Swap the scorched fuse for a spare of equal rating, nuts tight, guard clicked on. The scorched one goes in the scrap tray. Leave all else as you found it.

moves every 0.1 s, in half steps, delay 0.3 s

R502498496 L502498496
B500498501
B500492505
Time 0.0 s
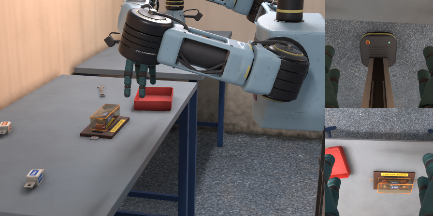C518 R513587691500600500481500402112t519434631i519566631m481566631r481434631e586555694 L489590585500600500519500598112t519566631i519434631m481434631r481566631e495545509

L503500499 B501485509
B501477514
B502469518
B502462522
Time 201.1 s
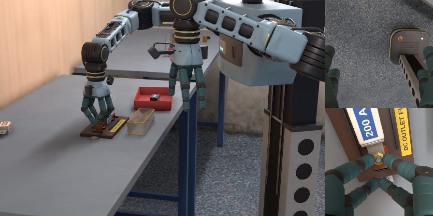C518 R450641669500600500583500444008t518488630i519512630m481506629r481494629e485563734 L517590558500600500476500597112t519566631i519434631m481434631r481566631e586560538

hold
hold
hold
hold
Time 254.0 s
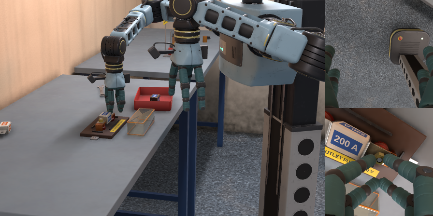C518 R462640696500600500473500596008t518489631i519513630m481506628r481494628e496561760 L517590559500600500476500597112t519566631i519434631m481434631r481566631e586560538

Rt500502499i500497499m500499499r500501499
R501500503500490500500t500499500i500501500m500501500r500499500
R498500508500458500500t500497500i500503500m500503500r500497500
R495500513500418500500t500496500i500504500m500503500r500497500
R491500518500382500500
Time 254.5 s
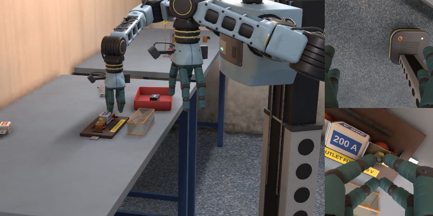C518 R462640696500600500474500597009t518489631i519513630m481507628r481493629e496561760 L517590559500600500476500597112t519566631i519434631m481434631r481566631e586560538

R487500518500358500500i500499500e503500504
R481498515500346500500t500498500m500502500r500498500e500496500
R478498512500342500500i500499500m500504501r500496501e497494496
R477498506500340500500m500505502r500495502e495496493
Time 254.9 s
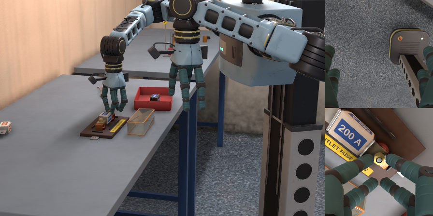C518 R461641698500600500442500581015t518485631i519517631m481510628r481491629e497562761 L517590559500600500476500597112t519566631i519434631m481434631r481566631e586560538

R477498502500340500500r500495502e492498489
R478500495500340500500m500503502e488498483
R481500493500348500500m500502501
R486500493500390500500
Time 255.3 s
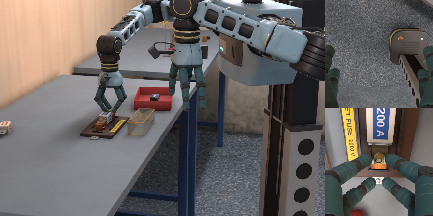C518 R458641700500600500400500508016t518484631i519516631m481513629r481487629e497561761 L517590559500600500476500597112t519566631i519434631m481434631r481566631e586560538

R494498495499438502500
Ri500502501m500501500
Ri500503501
hold
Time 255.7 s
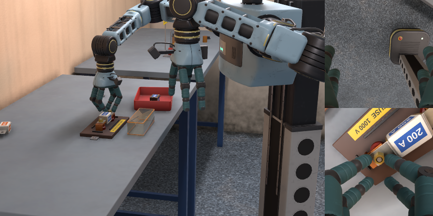C518 R454640699500600500426500433015t518484631i519515630m481516631r481484631e495561759 L517590559500600500476500597112t519566631i519434631m481434631r481566631e586560538

Ri500504502
Rt500504500i500503501m500495500r500504500
R504500497
R505500498501504498500
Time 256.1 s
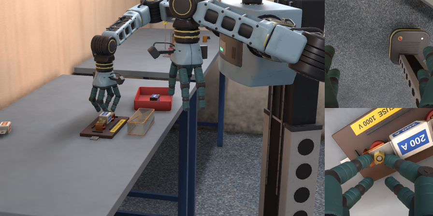C518 R453640699500600499434499425015t518484631i519514630m481516631r481484631e495561759 L517590559500600500476500597112t519566631i519434631m481434631r481566631e586560538

R505500498501512498500t500504500i500502501m500496500r500503500
R509500500500534500500t500502499i500496499m500495498r500504498
R512500504502562501500t500506497i500490496m500490495r500510495
R517500506502596501500t500509496i500485494m500487493r500513494e505496507
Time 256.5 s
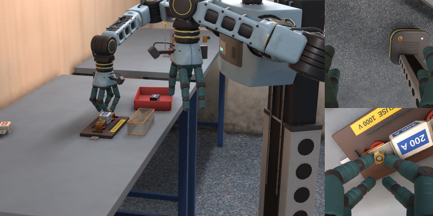C518 R454640699500600500433500425011t518487631i519514630m481512631r481488631e495561759 L517590559500600500476500597112t519566631i519434631m481434631r481566631e586560538

R521500508500624500500e505496507
R524500505500644500500m500491496r500509496
R527500500500654500500
R527500496500658500500
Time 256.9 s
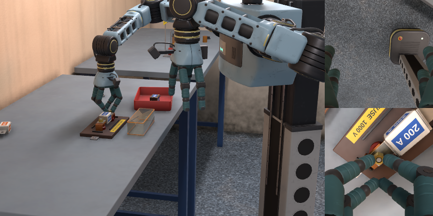C518 R455641699500600500411500454008t518488630i519512630m481506628r481494628e495561759 L517590559500600500476500597112t519566631i519434631m481434631r481566631e586561538

R525500490500660500500e500502500
R523500485500660500500e497498496
R519500480500660500500e495494493
R513500482500634500500
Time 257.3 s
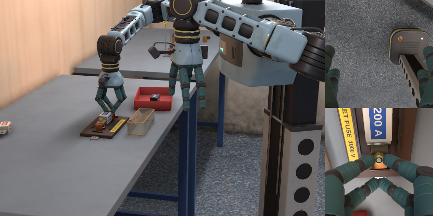C518 R459641699500600500407500536008t518488630i519512630m481506628r481494628e497562761 L517590559500600500476500597112t519566631i519434631m481434631r481566631e586560538

R508500488500586500500
hold
hold
hold
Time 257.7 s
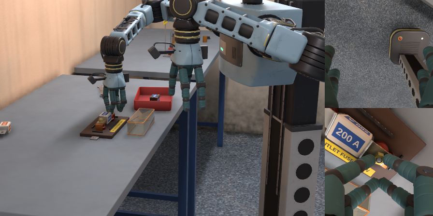C518 R462641697500600500463500593008t518489630i519513630m481506628r481494628e496561761 L517590559500600500476500597112t519566631i519434631m481434631r481566631e586560538

Rt501507497i500488495m500493497r500506497
Rt501504499i500493498m500497499r500503499
Rt500501500i500498500m500499500r500501500
R501500503500490500500t500499500i500501500m500501500r500499500
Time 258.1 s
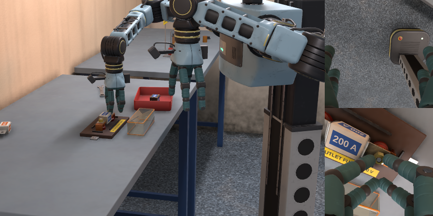C518 R462641696500600500474500597008t518489630i519513630m481506628r481494628e496561760 L517590559500600500476500597112t519566631i519434631m481434631r481566631e586560538

R498500508500458500500t500497500i500502500m500502500r500498500
R495500513500418500500
R491500518500382500500e503500504
R487500518500360500500i500499500e503498504
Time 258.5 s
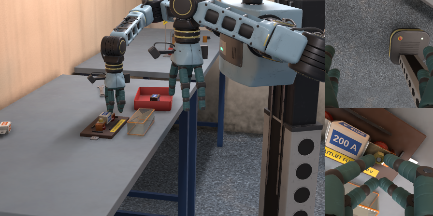C518 R462641696500600500471500596010t518488630i519514631m481507629r481493629e496561760 L517590559500600500476500597112t519566631i519434631m481434631r481566631e586560538

R483498516500348500500e500496500
R480498512500342500500e497498496
R477498506500340500500e495500493
R475500501500340500500t500501500i500499499e492500489
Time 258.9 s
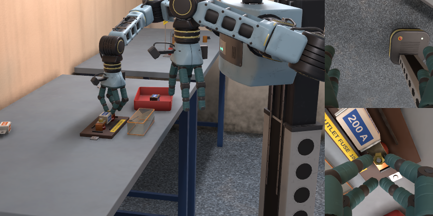C518 R460641699500600500420500560014t518485630i519515631m481508629r481491629e497561761 L517590559500600500476500597112t519566631i519434631m481434631r481566631e586560538

R478500495500340500500e488498483
R480498490500348500500
R487498491500388500500
hold
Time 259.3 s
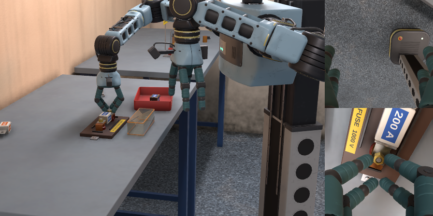C518 R456641700500600500403500475013t518485630i519515630m481508629r481491629e496561761 L517590559500600500476500597112t519566631i519434631m481434631r481566631e586560538

hold
hold
hold
R504500500
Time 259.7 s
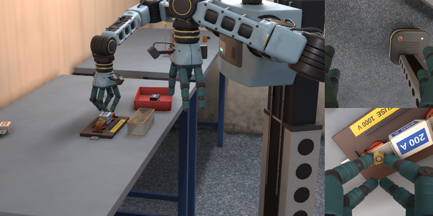C518 R453640699500600500433500426011t518486630i519514630m481508629r481491629e495561758 L517590559500600500476500597112t519566631i519434631m481434631r481566631e586561538

hold
Rt500503501i500504502m500502503r500499503
R505500498
R505500498500504500500t500502501i500503502m500503502r500497502
R505500498500512500500t500502498i500496499m500496498r500503498
R506502501500532500500t500505497i500489496m500490495r500509495
R512502504500562500500t500508495i500485493m500486492r500513493
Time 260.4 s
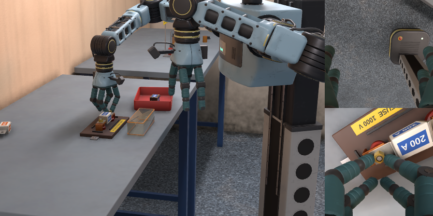C518 R454640699500600500434500425010t518488631i519514630m481510631r481490631e495561758 L517590559500600500476500597112t519566631i519434631m481434631r481566631e586561538

R517500506500596500500i500487494m500489494
R522498509500626500500t501510496i500486494m500489495r500511495e508496511
R527498505500646500500
R529498501500656500500
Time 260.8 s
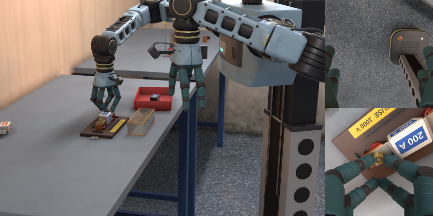C518 R454641699500600500424500435008t518488630i519512630m481506629r481494629e495561759 L517590559500600500476500597112t519566631i519434631m481434631r481566631e586561538

R528498494500660500500t500509497
R525498490500662500500e500500500
R522498484500660500500e497494496
R519498480500660500500
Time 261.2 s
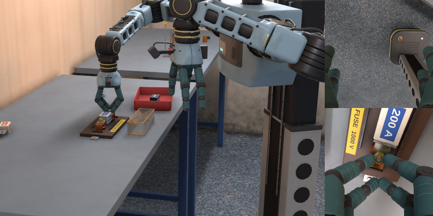C518 R457641700500600500400500503008t519489630i519512630m481505629r481494629e497561761 L517590559500600500476500597112t519566631i519434631m481434631r481566631e586561538

R513500482500634500500
R508498488500586500500
R504498496500542500500
hold
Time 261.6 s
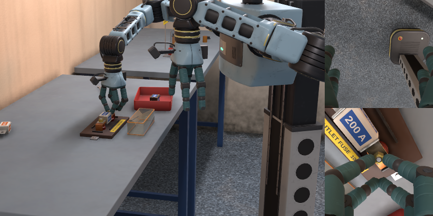C518 R461641698500600500440500580008t518488630i519512630m481505629r481494629e497561761 L517590559500600500476500597112t519566631i519434631m481434631r481566631e586560538

Rt500507497i500488495m500492496r500508496
Rt500504499i500493498m500497499r500503499
Rt500503499i500495498m500498499r500502499
Rt500502499i500496498m500498499r500501499
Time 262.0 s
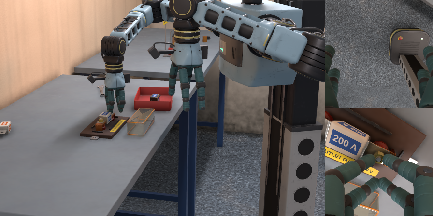C518 R462641696500600500474500596008t518488630i519512630m481505629r481494629e496561761 L517590559500600500476500597112t519566631i519434631m481434631r481566631e586560538

R502500501499498502500t500501499i500498499m500499499r500501499
R501500503499490502500t500499500i500501500m500501500r500499500
R499500506500458500500t500497500i500503500m500503500r500498500
R495500513500418500500r500498500
R490500515500382500500e503498504
R485500517500358500500i500499500e503494504
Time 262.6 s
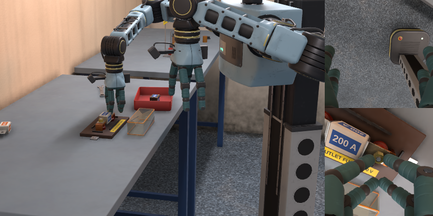C518 R462641696500600500473500596010t518487630i519514630m481507629r481492629e496561761 L517590559500600500476500597112t519566631i519434631m481434631r481566631e586560538

R481498515500348500500m500504500r500497500e500494500
R480498512500342500500i500499500m500505501r500495501e497498496
R477498506500340500500r500496501e492500489
R475498501499340502500e492500489
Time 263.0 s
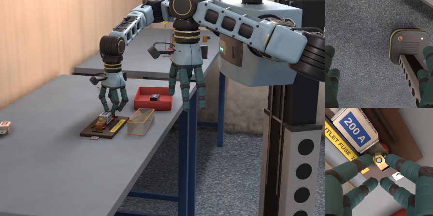C518 R460641698500600500426500568015t518485630i519516630m481509629r481491629e497561762 L517590559500600500476500597112t519566631i519434631m481434631r481566631e586560538

R478500495499340502500t500499501i500501501m500502501r500498501e488498483
R480500490499348502500m500502501r500497501
R488500492500390500500m500502501
R494498495500436500500
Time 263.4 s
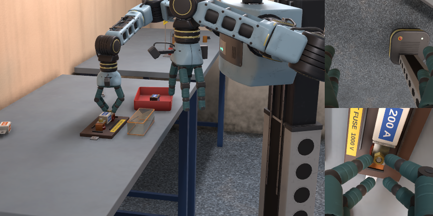C518 R457640700500600500401500486014t518485630i519515630m481513630r481487630e496561761 L517590559500600500476500597112t519566631i519434631m481434631r481566631e586560538

Rm500501500
Ri500503501
hold
Ri500504501
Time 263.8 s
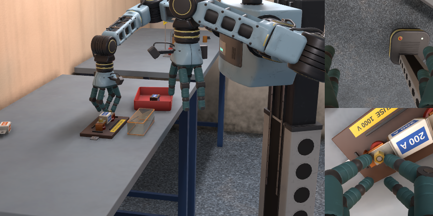C518 R454641699500600500431500427014t518484631i519514630m481515631r481484631e495561759 L517590559500600500476500597112t519566631i519434631m481434631r481566631e586561538

hold
Rt500506500i500502501m500496501r500504501
R504500496502502501500
R504500496502506501500m500495500r500504500
R506500496500514500500t500502499i500498500m500497499r500503499
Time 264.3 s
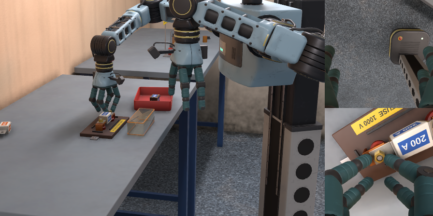C518 R453640699500600500435500424014t518484631i519514630m481516631r481484631e495561759 L517590559500600500476500597112t519566631i519434631m481434631r481566631e586561538

R509500500500534500500t500506497i500492497m500492496r500508496
R512500504500562500500t501510495i500486494m500487493r500513493
R517500506500596500500t501511495i500485494m500487494r500513494
R521500506500626500500t501511495e509498513
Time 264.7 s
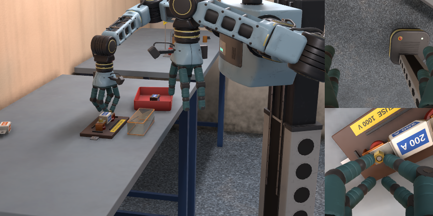C518 R454640699500600500431500427010t518488632i519513631m481511631r481489631e495561758 L517590559500600500476500597112t519566631i519434631m481434631r481566631e586561538

R525498504500646500500i500485494e505496507
R528498498500656500500e505496507
R528498494500660500500e505498507
R526498488500662500500e500500500
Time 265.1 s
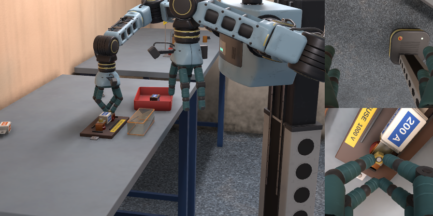C518 R456641700500600500404500471008t518489631i519513630m481506628r481494628e496562760 L517590559500600500476500597112t519566631i519434631m481434631r481566631e586561538

R522498484500662500500e497500496
R517498479499662502500e495500493
R513498482499636502500e495502493
R506498488499590502500e494500490
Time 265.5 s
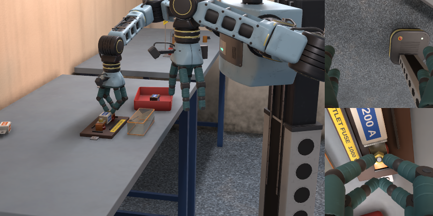C518 R460641699500600500417500555008t519489631i519513631m481506628r481494628e497561761 L517590559500600500476500597112t519566631i519434631m481434631r481566631e586560538

Re497500496
R501498498
hold
Rt500510496i500484493
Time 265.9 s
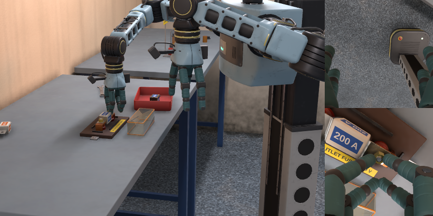C518 R462641696500600500470500595008t519489631i519513631m481506628r481494628e496561760 L517590559500600500476500597112t519566631i519434631m481434631r481566631e586560538

R500498500500502500500
Rt500508497i500488495m500493497r500507497
R500498500500500500500t500503499i500496498m500498499r500502499
R499498502500492500500t500499500i500501500m500501500r500499500
R498498508500458500500t500497500i500503500m500503500r500497500
R494500512500420500500t500496500i500503500m500503500r500497500
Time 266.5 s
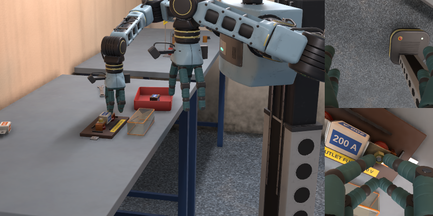C518 R462641696500600500474500596008t518489631i519513631m481506628r481494628e496561760 L517590559500600500476500597112t519566631i519434631m481434631r481566631e586560538

R489500517500382500500e503500504
R487500518500360500500i500500499e503498504
R483500516500348500500i500499500e500498500
R480500512500342500500e497500496
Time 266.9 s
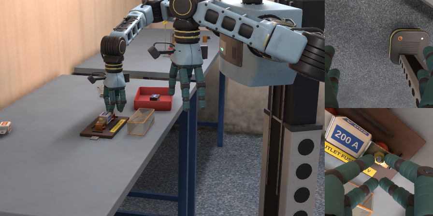C518 R461640697500600500456500590013t518487631i519515631m481508629r481491629e496561761 L517590559500600500476500597112t519566631i519434631m481434631r481566631e586560538

R479498507500340500500m500502500r500499500e495502493
R477498502500340500500i500501500m500504501r500496501e492502489
R478498495500340500500t500499500m500505502r500495502e488498483
R479500492500348500500m500505502r500495502
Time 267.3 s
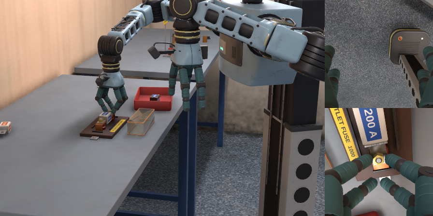C518 R459641699500600500405500530015t518485631i519516631m481509629r481490629e497561761 L517590559500600500476500597112t519566631i519434631m481434631r481566631e586560538

R486498493500390500500
R494498495500436500500i500501501
hold
Ri500503501m500501500
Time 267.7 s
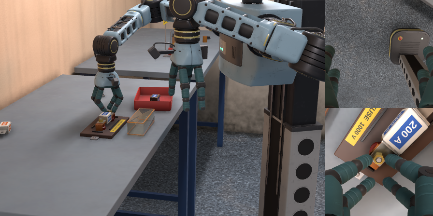C518 R455641699500600500416500446015t518484631i519515630m481514630r481486630e495561759 L517590559500600500476500597112t519566631i519434631m481434631r481566631e586560538

Ri500504501
hold
Ri500505502
Rt501504500i500503501m500496500r500504500
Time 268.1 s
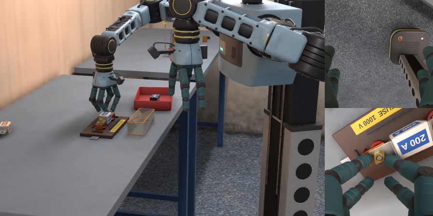C518 R453640699500600500434500425014t518484631i519514630m481516631r481485631e495561758 L517590559500600500476500597112t519566631i519434631m481434631r481566631e586560538

R504502496500502500500i500502501
R504502496500506500500t500504500m500496500
R505502498500514500500t499500500i500500501m500499500r500501500
R509502500500534500500t500503499i500495499m500494498r500505498
R513502505500562500500t500508497i500489496m500489495r500511495
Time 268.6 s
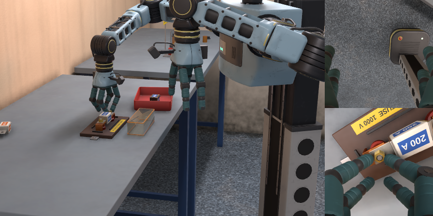C518 R453640699500600500434500425012t519486631i519514630m481514631r481487631e495561758 L517590559500600500476500597112t519566631i519434631m481434631r481566631e586560538

R517500506500596500500t501510495i500487494m500486493r500514493e505498507
R522500509500626500500m500490495r500510495e508494511
R527500505500646500500t500510496i500486494m500491496r500509496
R529498501500656500500
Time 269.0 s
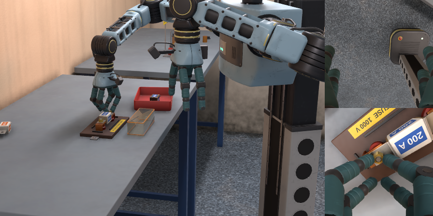C518 R454641699500600500424500436009t518487631i519512630m481508629r481492629e495562759 L517590559500600500476500597112t519566631i519434631m481434631r481566631e586560538

R528498494500660500500
R525498490500660500500e500502500
R523500485500660500500e497498496
R519500480500660500500e495494493
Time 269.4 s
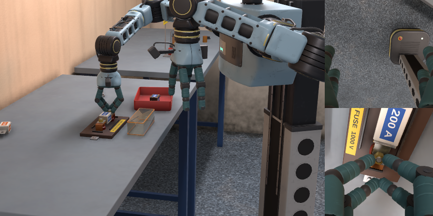C518 R457641700500600500400500504008t518488630i519512630m481506628r481494628e497561761 L517590559500600500476500597112t519566631i519434631m481434631r481566631e586560538

R513498482500634500500
R508498488500586500500
hold
hold
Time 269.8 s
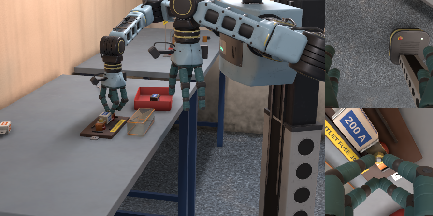C518 R461641698500600500440500580008t518488630i519512630m481506628r481494628e497561761 L517590559500600500476500597112t519566631i519434631m481434631r481566631e586560538

Rt501507497i499487495m500493497r500507497
Rt501506498i499489496m500495498r500505498
Rt500505498i499491496
Rt500502499i500497499m500498499r500502499
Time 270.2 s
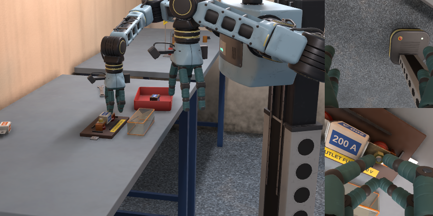C518 R462641696500600500474500597008t518489630i519512630m481506628r481494628e496561760 L517590559500600500476500597112t519566631i519434631m481434631r481566631e586561538

R501500503500490500500t500499500i500501500m500501500r500499500
R499500506500458500500t500497500i500503500m500503500r500497500
R495500513500418500500
R490500515500382500500e503500504
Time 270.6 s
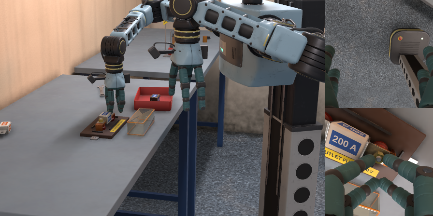C518 R462641696500600500474500597009t518488630i519513630m481507629r481494628e496561760 L517590559500600500476500597112t519566631i519434631m481434631r481566631e586561538

R487500518500358500500i500499500e503496504
R483500516500348500500e500496500
R480498512500342500500e497498496
R477498506500340500500e495500493
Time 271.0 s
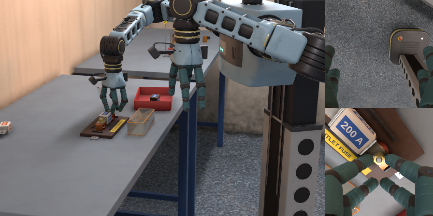C518 R461641698500600500434500575014t518485630i519516630m481509629r481491628e497561761 L517590559500600500476500597112t519566631i519434631m481434631r481566631e586561538

R475498501500340500500e492500489
R478500495500340500500e489504486
R479500492500348500500e488500483
R488500494500390500500t500501500
